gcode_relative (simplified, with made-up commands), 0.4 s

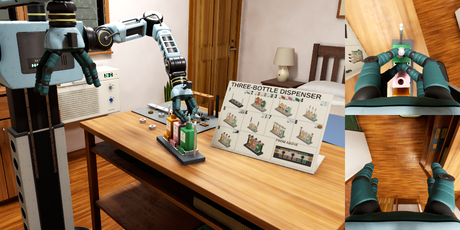R 555 -125 383, 0 0 -100, 0 100 0, 112, tips 19 -66 131, 19 66 131, -19 66 131, -19 -66 131. L 446 386 156, 47 -17 -86, -31 -95 2, 5, tips 18 8 131, 19 -13 130, -19 -6 130, -19 4 130. Base. Camera 1277 -443 548, -70 64 -31, 67 74 1

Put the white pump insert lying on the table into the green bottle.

T2 G91 G1 X0.0 Y-0.6 Z-3.0 A0.0 B0.0 C0.0 S0.0
